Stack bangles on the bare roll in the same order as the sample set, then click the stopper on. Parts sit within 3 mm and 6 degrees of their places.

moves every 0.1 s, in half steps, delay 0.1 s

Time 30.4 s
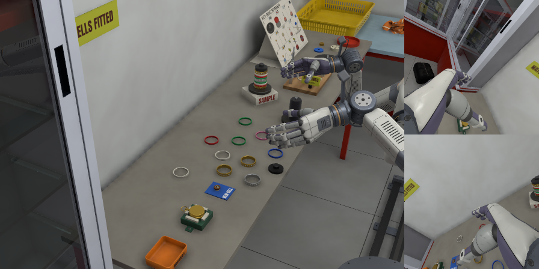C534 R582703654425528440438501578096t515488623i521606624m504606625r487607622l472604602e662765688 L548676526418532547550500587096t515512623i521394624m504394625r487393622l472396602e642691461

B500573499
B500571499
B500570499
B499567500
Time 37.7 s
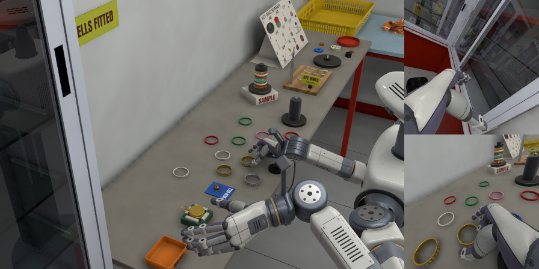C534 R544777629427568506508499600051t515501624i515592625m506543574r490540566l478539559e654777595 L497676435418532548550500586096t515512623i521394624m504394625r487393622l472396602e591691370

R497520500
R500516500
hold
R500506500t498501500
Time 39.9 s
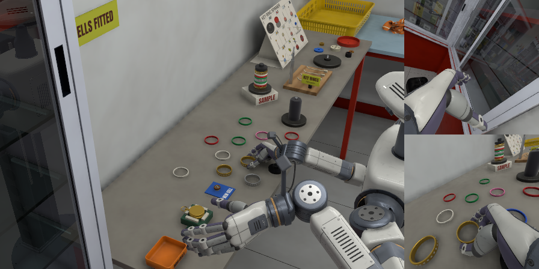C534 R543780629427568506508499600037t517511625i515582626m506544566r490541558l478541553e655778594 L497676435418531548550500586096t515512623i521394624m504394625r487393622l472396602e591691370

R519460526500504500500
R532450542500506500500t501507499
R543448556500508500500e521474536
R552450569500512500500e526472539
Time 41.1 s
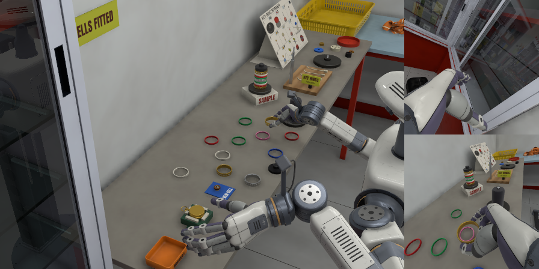C534 R571756666431568524532499595037t517511624i515582626m506544566r490541558l478541553e666765609 L497676435418531548550500586096t515512623i521394624m504394625r487393622l472396602e591691370

R559468579500520500500e515474522
R558470580500518500500e514474520
R559474582501516499500
R561478580501514499500
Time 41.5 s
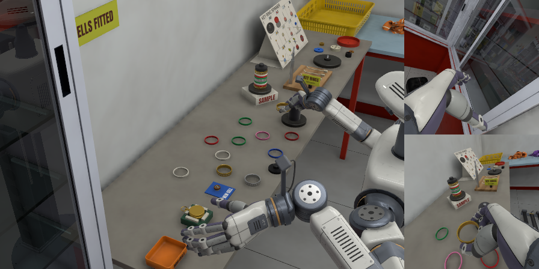C534 R584750684435568533544499590037t517511624i515582626m506544566r490541558l478541553e669760614 L497676435418531548550500586096t515512623i521394624m504394625r487393622l472396602e591691370

R558484577500514500500
R551492570500512500500e512480513
R541500555
R530506540500504500500
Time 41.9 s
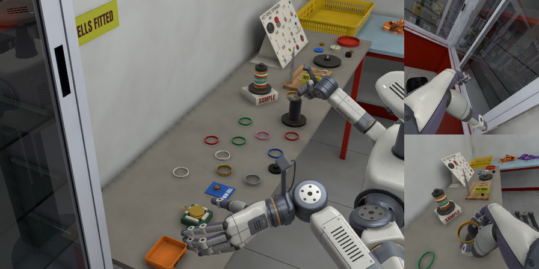C534 R596746700438568539553499585037t517511624i515582626m506544566r490541558l478541553e671755617 L497676435418531548550500586096t515512623i521394624m504394625r487393622l472396602e591691370

R517506520
hold
hold
hold
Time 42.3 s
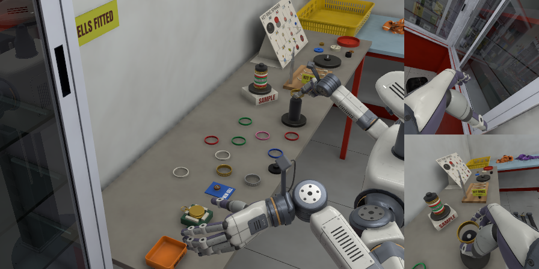C534 R600747705439569540554499584037t517511624i515582626m506544566r490541558l478541553e673754617 L497676435418531548550500586096t515512623i521394624m504394625r487393622l472396602e591691370

hold
hold
R497514500
R496528501
R497548500
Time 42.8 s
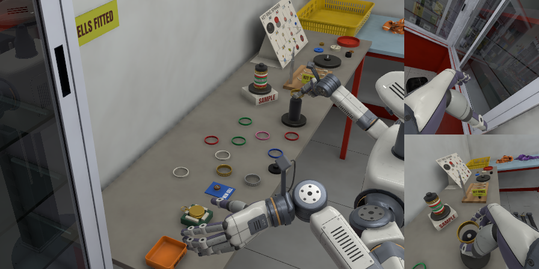C534 R600748705439568540554499584037t517511624i515582626m506544566r490541558l478541553e672755617 L497676435418531548550500586096t515512623i521394624m504394625r487393622l472396602e591691370

R499562499
R499572499e506526475
R500574500t499506500e508524476
R500572500e505524476
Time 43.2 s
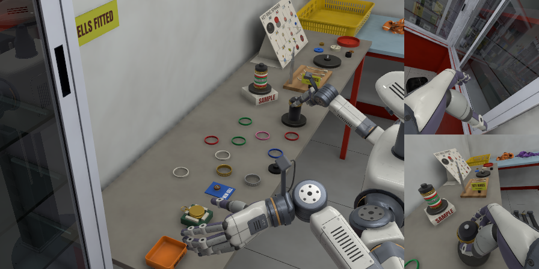C534 R600760705439569540554499584037t517511624i515582626m506544566r490541558l478541553e673759613 L497676435418532548550500586096t515512623i521394624m504394625r487393622l472396602e591691370

R500568500e500522477
R500550500
R500536500t501505500i501495500
R500518500t500502500i500498500
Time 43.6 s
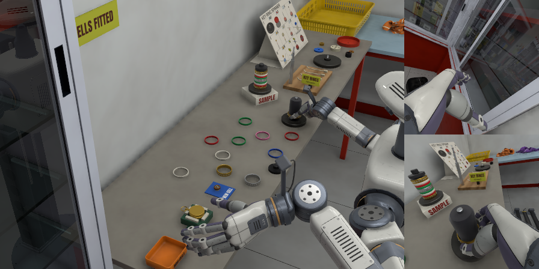C534 R600774705439569540554499584037t515511625i515582626m506544566r490541558l478541553e673764608 L497676435418532548550500586096t515512623i521394624m504394625r487393622l472396602e591691370

R500510500t500499500i500501500
R501502499t500497500i500503500
Rt500495500i500505500
Rt499492500i500507500m500499504r500499503l500500502
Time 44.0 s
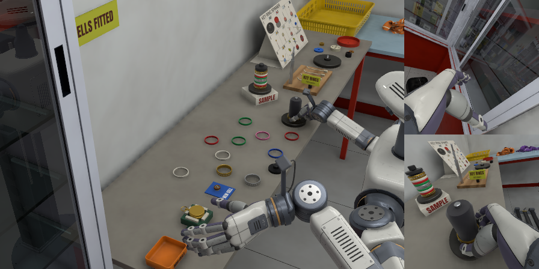C534 R600776705439568540554499584039t516510625i515584626m506544566r490541558l478541553e673765608 L497676435418531548550500586096t515512623i521394624m504394625r487393622l472396602e591691370

Rt499492500i500505500m500499505r500498503
Rt498493500m500500506r500499506l501498503
Rt498495499m500500504l501498503
R503500497m500500503l500499504
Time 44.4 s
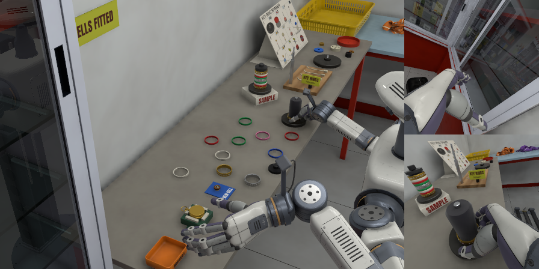C534 R600776705439568540554499584049t516503625i515590626m506544571r490540562l478540555e673765607 L497676435418531548550500586096t515512623i521394624m504394625r487393622l472396602e591691370

R513494488r500500502
R525488471t498500500m500500501
R529478447t500502500
R523474425t501503500e545510465
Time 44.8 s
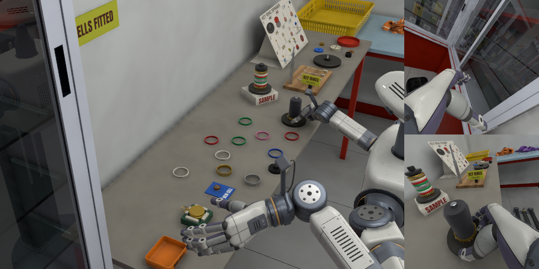C534 R602775702439569540554499584052t514500624i515590626m506543574r490540565l478539559e676765606 L497676435418532548550500586096t515512623i521394624m504394625r487393622l472396602e591691370

R507474412t501503500e536514462
R490478406e520518464
R481484405e508522465
R475494410e501522469
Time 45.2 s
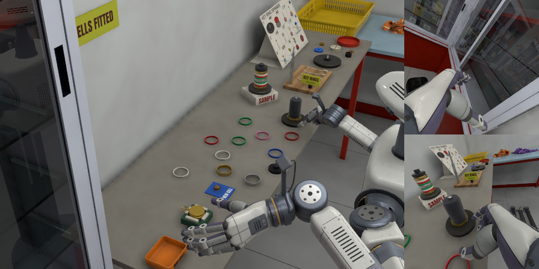C534 R604770685439568540554499584049t515503624i515590626m506544574r490540566l478539559e683768598 L497676435418531548550500587096t515512623i521394624m504394625r487393622l472396602e591691370

R474508433e496520473
R478520457e493516479
R486516480
hold
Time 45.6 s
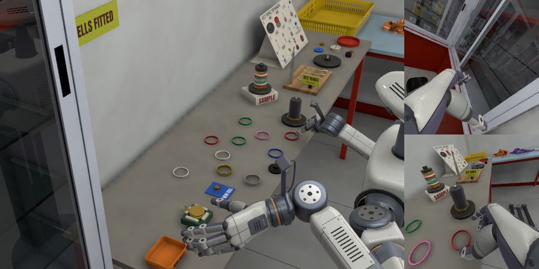C534 R600771670439568540554499584049t515503624i515590626m506544574r490540566l478539559e682772592 L497676435418532548550500586096t515512623i521394624m504394625r487393622l472396602e591691370

hold
hold
R490508507
R480518514
R473526518
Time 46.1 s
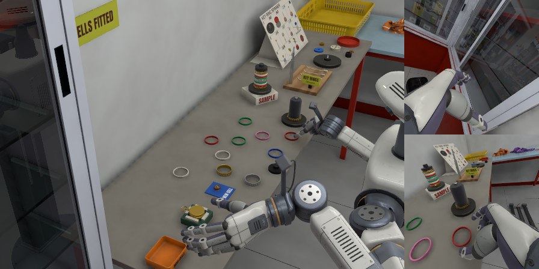C534 R598772670439568540554499584049t515503624i515590626m506544574r490540566l478539559e681773592 L497676435418531548550500586096t515512623i521394624m504394625r487393622l472396602e591691370

R471528516
R479528512
R487524507
R496518504e501500499
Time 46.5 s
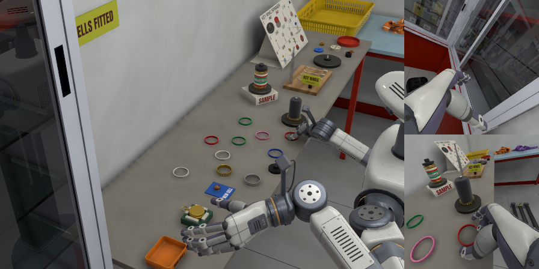C534 R593778673439569540554499584049t515503624i515590626m506544574r490540566l478539559e676774593 L497676435418532548550500587096t515512623i521394624m504394625r487393622l472396602e591691370

R500512500t500506500i500496499
R500506500i500490499
R500504500t499506501i500490500
Rt499506500
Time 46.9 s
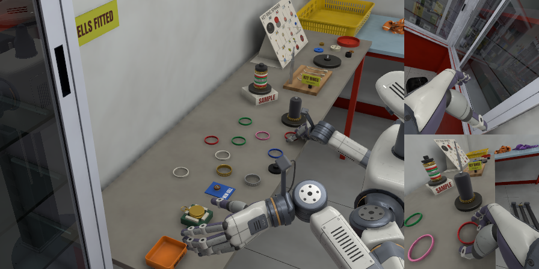C534 R592780674439568540554499584043t516506624i515586625m506544574r490540566l478539559e676774592 L497676435418531548550500586096t515512623i521394624m504394625r487393622l472396602e591690370

hold
hold
R500504500500500500500t499501500i500496500
Rt499502500i500495499m500500497r500501498l501500498
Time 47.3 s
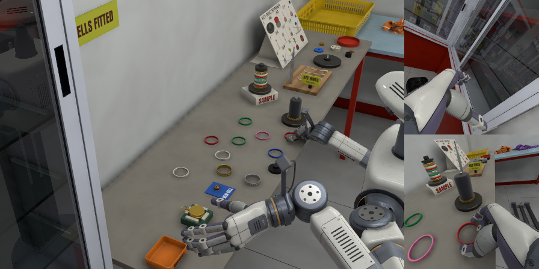C534 R592780674439568540554499584038t517510624i515581626m506544574r490540566l478539559e676774592 L497676435418531548550500586096t515512623i521394624m504394625r487393622l472396602e591691370

Rt499504500i500494499r500500497
Rm500500497l501500497
Rm500500497r500500497
R500502500
R500492500i500495500m500500498l500501499
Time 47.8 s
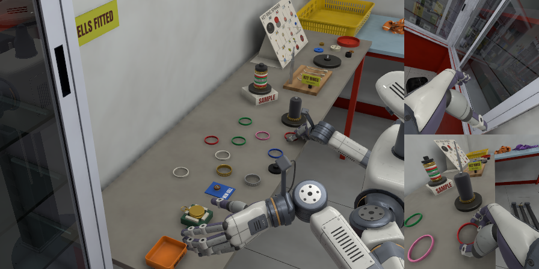C534 R593780674439568540554499584037t517509624i515580625m506544570r491540562l479539556e676775592 L497676435418531548550500586096t515512623i521394624m504394625r487393622l472396602e591691370

R499478501r499501499
R500456506
R503438509e497482531
R505422520i500496500e494474542
